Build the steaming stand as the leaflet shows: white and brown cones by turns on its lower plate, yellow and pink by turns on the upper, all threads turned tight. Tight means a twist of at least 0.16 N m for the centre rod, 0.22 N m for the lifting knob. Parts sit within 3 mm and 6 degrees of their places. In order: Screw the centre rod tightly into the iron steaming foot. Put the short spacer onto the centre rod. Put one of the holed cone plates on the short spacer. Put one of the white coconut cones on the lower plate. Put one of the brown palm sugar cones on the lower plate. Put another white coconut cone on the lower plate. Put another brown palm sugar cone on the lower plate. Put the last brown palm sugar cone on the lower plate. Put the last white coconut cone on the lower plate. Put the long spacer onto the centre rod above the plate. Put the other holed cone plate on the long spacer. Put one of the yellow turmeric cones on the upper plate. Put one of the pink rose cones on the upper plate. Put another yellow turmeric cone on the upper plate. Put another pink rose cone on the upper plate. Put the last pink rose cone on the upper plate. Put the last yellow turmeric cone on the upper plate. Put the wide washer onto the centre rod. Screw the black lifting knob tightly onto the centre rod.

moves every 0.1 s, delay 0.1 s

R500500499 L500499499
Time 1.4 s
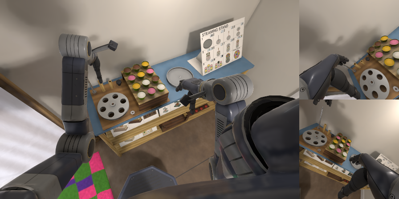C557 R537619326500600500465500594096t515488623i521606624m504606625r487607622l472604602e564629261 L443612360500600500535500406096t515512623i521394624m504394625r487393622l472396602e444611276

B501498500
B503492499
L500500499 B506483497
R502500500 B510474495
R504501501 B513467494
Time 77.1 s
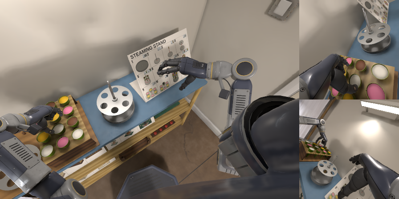C557 R522605341445582517422443525096t515488623i521606624m504606625r487607622l472604602e571627270 L397642309503600501488501401044t515494624i515413625m506456574r490460566l479461560e438629241

L495511495500500502500
L499503498
hold
hold
hold
L500506499t500495500i500504500
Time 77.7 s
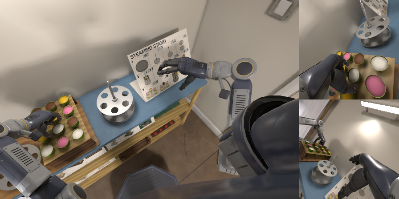C557 R522605341445582517422443525096t515488623i521606624m504606625r487607622l472604602e571627270 L395646307500600500488500401044t515494624i515413625m506456574r490460566l479461560e440630238

L500512499
L501513499i500504500
L501510499t500496500i500504500
L500506499t500496500i500505500
Li500505500
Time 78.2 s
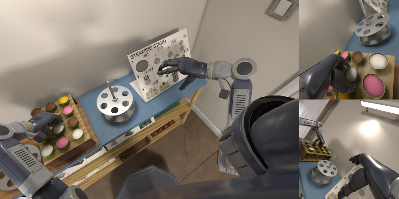C557 R522605341445582517422443525096t515488623i521606624m504606625r487607622l472604602e571627270 L395651307500600500488500401037t515489624i515418626m506456574r490460566l479461560e441630236

Lt500497500i500505500
Lt500496500i500506500
Lt500496500i500501500
Lt500496500
Li501505499r500500499l500500499
L500497499i501507499m500500497r500500497l500499498
L500485499l501500497
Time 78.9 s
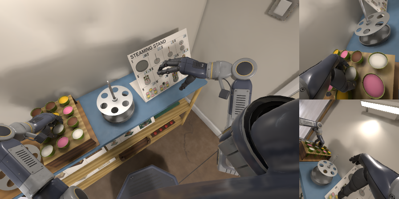C557 R522605341445582517422443525096t515488623i521606624m504606625r487607622l472604602e571627270 L395652307500600500488500401029t515483625i515423626m506456574r490460566l479461559e441630236

L500471499m500500497r500500497l501500497
L501458500t501496499m500500497r500499498l500499498
L502450501r500499498
L506449506
L512454513
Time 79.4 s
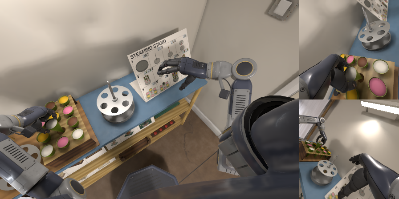C557 R522605341445582517422443525096t515488623i521606624m504606625r487607622l472604602e571627270 L395635308500600500488500401029t515484624i515425625m506456569r490459562l479460556e436628243

L522465524e493489528
L530477532e501490525
L534489537
L535497538
L535499538
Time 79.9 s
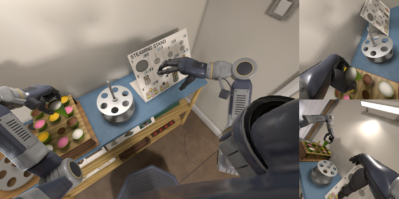C557 R522605341445582517422443525096t515488623i521606624m504606625r487607622l472604602e571627270 L407619322500600500488500401029t515484624i515425625m506456569r490459561l478460556e433623256

L534499538
L534500538
L534500538
L535499538
L533501536
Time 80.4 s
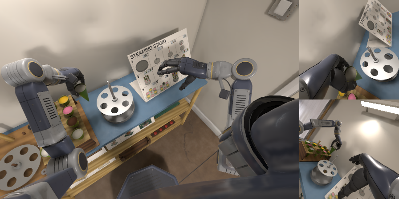C557 R522605341445582517422443525096t515488623i521606624m504606625r487607622l472604602e571627270 L426619344500600499488499401029t515484624i515425625m506456569r490459561l478460556e437619265

L525510527
L516517517
L507513508
L501505501
hold
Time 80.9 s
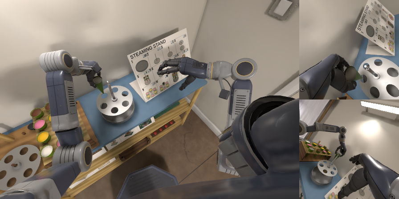C557 R522605341445582517422443525096t515488623i521606624m504606625r487607622l472604602e571627270 L438624357500600500488499401029t515484624i515425625m506456569r490459561l478460556e441617269

hold
hold
hold
hold
hold
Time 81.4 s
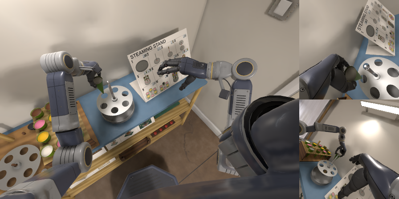C557 R522605341445582517422443525096t515488623i521606624m504606625r487607622l472604602e571627270 L438625357500600500488500401029t515484624i515425625m506456569r490459561l478460556e441617269

hold
L499517500499500500500
L499535500
L499545499499500500500
L499544499
L499536499
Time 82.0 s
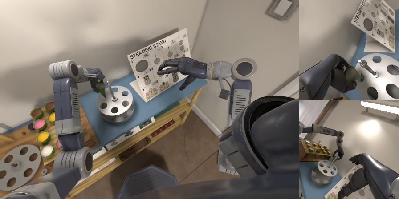C557 R522605341445582517422443525096t515488623i521606624m504606625r487607622l472604602e571627270 L438637357500600498488498401029t515484624i515425625m506456569r490459561l478460556e442620264

L499523499
L500511499
hold
hold
hold
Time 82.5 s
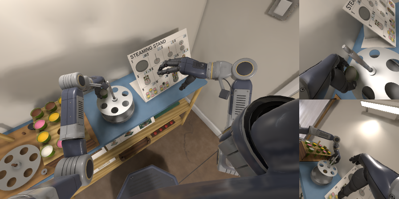C557 R522605341445582517422443525096t515488623i521606624m504606625r487607622l472604602e571627270 L438649358500600498488498401029t515484624i515425625m506456569r490459561l478460556e442622260

hold
L499500499t500496500i500503500
Lt500499500i500501500
Lt500501500i500499500
Lt500502500i500498500
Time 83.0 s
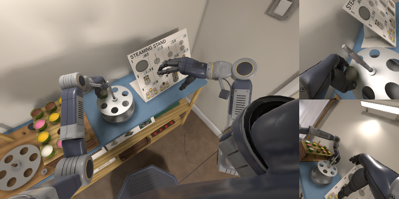C557 R522605341445582517422443525096t515488623i521606624m504606625r487607622l472604602e571627270 L438649358500600499488498401030t515485624i515424625m506456569r490459561l478460556e442622260

Lt500504500i500497500
L500496499t500505500i500496500
L499482498t500508500i500490500m500500503r500500502l500500502
L496468494t500505500i500492500m500500504l500501503
L486473480m500500504r500500502
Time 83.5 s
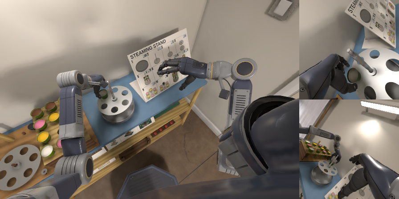C557 R522605341445582517422443525096t515488623i521606624m504606625r487607622l472604602e571627270 L437644357500600499488499401041t515492624i515415626m506456570r490459562l478460557e442622261

L476486465r500500502
L470496457r500500502l501500501
L468500456m500500501
L468502456500500499500r500501501
L469502457r500501501
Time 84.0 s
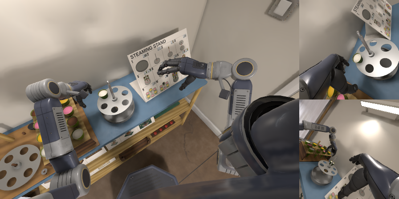C557 R522605341445582517422443525096t515488623i521606624m504606625r487607622l472604602e571627270 L424639338500600499488499401044t515494624i515413625m506456574r490459565l479461559e440626252

L469502457500501500500
L471504458
L477513468500500500500
L485522479
L493518489
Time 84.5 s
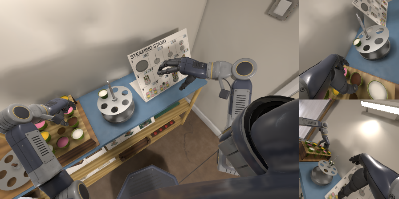C557 R522605341445582517422443525096t515488623i521606624m504606625r487607622l472604602e571627271 L409643319500600500487500401044t515494624i515413625m506456574r490460566l479461559e441630240

L497507496
L500501499
hold
hold
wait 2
L500505499t500496500i500504500
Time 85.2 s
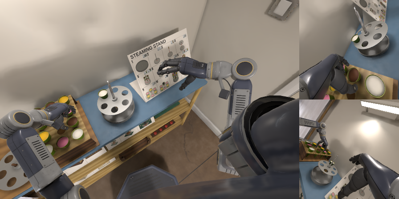C557 R522605341445582517422443525096t515488623i521606624m504606625r487607622l472604602e571627270 L408647317500600500487500401044t515494624i515413625m506456574r490460566l479461559e442630237

L500511499t500495500i500505500
L500513499t500495500i500505500
L500510499t500496500i500505500
L500506499t500496500i500505500
Li500505500
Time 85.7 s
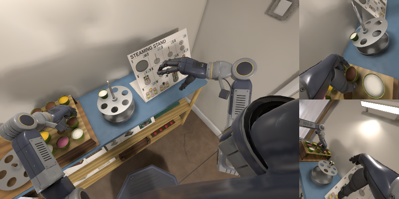C557 R522605341445582517422443525096t515488623i521606624m504606625r487607622l472604602e571627270 L408652317500600500487500401034t515488624i515420625m506456574r490460566l479461559e443631235

Lt500497500i500505500
Lt500496500i500502500
Lt500496500i500500499
Lt500501500i500501500
Lt500497500i500506500m500500499r500500499
L500497499m500500497r500500498l500500498
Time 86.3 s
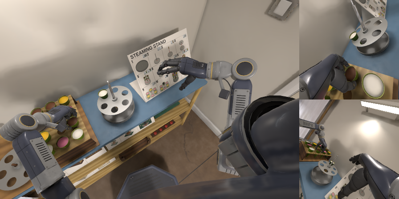C557 R522605341445582517422443525096t515488623i521606624m504606625r487607622l472604602e571627270 L408652317500600500487500401030t515484624i515422625m506456574r490460566l479461559e444631235

L500486499t500496500r500500497
L500472499t500495499m500500497r500500497l500500497
L501459500m500500497
L504453500500499500500r500499498l500499498
L518460503500495500500t500496500i501505499
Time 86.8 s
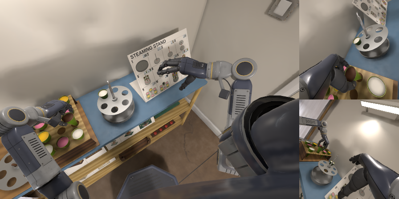C557 R522605341445582517422443525096t515488623i521606624m504606625r487607622l472604602e571627270 L409639317500600500488500401028t515484624i515424626m506456569r490460562l479461556e441630239

L534472506500492500500
L544482508500489500500
L548488509500488500500
L550491510500488500500
L549492510500488500500
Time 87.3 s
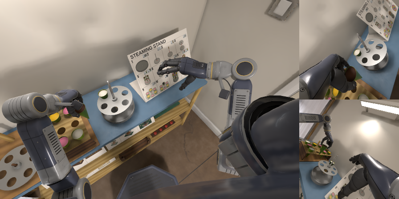C557 R522605341445582517422443525096t515488623i521606624m504606625r487607622l472604602e571627270 L429627321500600500506500400029t515484624i515425625m506456569r490459561l479460555e442629243

L549491512500487499500
L548491514500487499500
L546491518500487500500
L544491522500487500500e517489530
L539491529500487500500
